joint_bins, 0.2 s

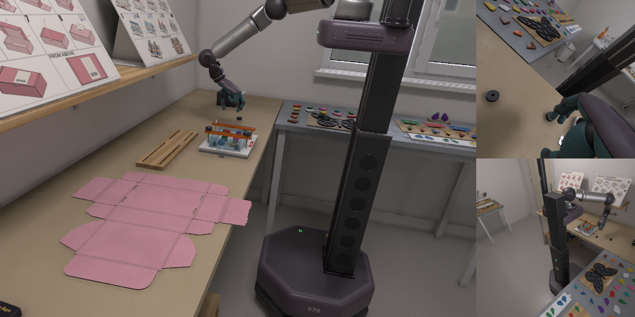R joints 38 103 53 58 108 -87 11, 478 -140 876, 1 0 -100, -99 -11 -1, 48, tips 15 15 124, 24 78 125, 6 78 125, -10 40 66, -21 39 60. Torso joints 965. Base. Camera 188 1274 1294, 15 -90 -42, -98 -20 7

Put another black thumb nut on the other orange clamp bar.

129 125 120 133 115 131 105 126 128 128 128 128 128 128 128 128 128 128 128 128 128 128 128 128 128 128 128
